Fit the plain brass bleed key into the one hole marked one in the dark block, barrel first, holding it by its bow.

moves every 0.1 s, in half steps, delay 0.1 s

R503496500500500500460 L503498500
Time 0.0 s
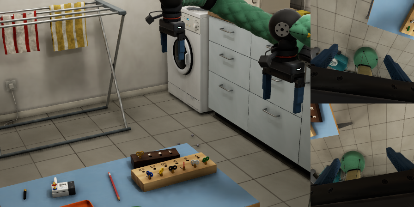C521 R515635715500600500454500589110e563602830 L582633577500600500454500589110e697598528

R497502484500502500460
R488510458500504500460
R476518431500506500460
R468526412500508500460e458480410
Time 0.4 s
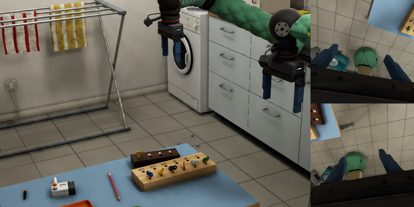C521 R513637709500600500455500590065e561601826 L582632577500600500454500589110e697598528

R465532402500508500474e456482398 L503498497
R466534400500508503500e457490395
R466540400500508503500e457498393
R466542403498508501500e460502393
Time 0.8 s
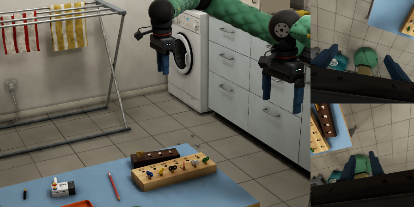C521 R503646685500600501462500592032e551597803 L582633577500600500454500589110e697598528

R465544409498508501500e462510396
R467548410498506501500e464516395 L503496503
R467554410498506501500e468520394
R467558413498508501500
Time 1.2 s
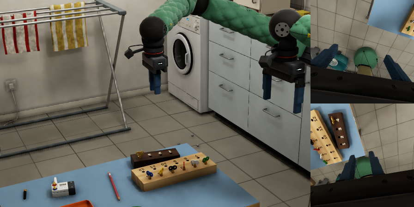C521 R496656668501600500466500594032e546597788 L582633577500600500454500589110e697598528

R468562418500508503500
R469570419500508503500
R476562434498508501500
R484548456498506501500
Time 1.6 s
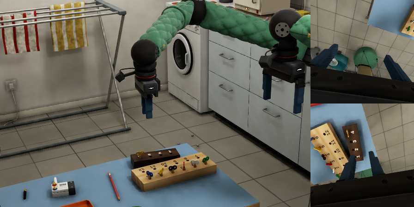C521 R489670649500600501472499596032e541603768 L582633577500600500454500589110e697598528

R490524479498504501500
R496508495
hold
hold
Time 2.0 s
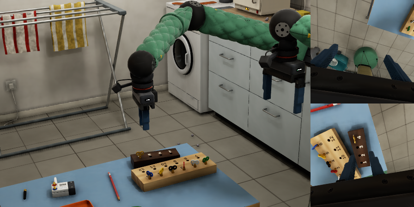C521 R487676645500600500474500597032e539607761 L582633577500600500454500589110e698598528

hold
R501498502
L500498503
R502494506
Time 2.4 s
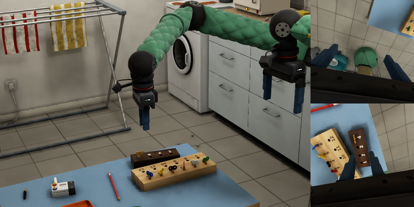C521 R487676645500600500474500597032e539607761 L582633577500600500454500589110e697598528

R502494506
hold
hold
R500500500
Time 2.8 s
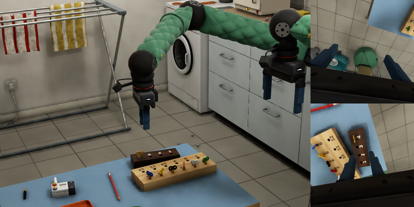C521 R488675645500600500474500597032e539607761 L582633577500600500454500589110e697598528

R492516491
R486534480e493526454
R482552476500502500500e492534450
R484560477e489542449
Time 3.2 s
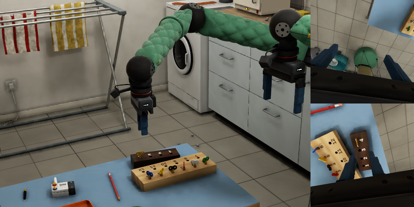C521 R485682641500600500474500597032e538610756 L582633577500600500454500589110e697598528

R487564485498502501500e489546462
R495562491498502501500e489548468
R499548498e492538475
R501526502
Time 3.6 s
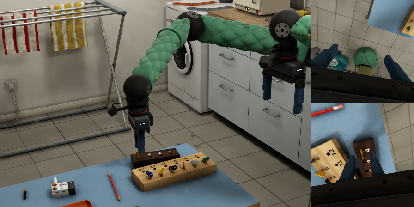C521 R483695638500600500476500597032e536615753 L582633577500600500454500589110e697598528

R500508503
hold
hold
R501496504500502500468
hold
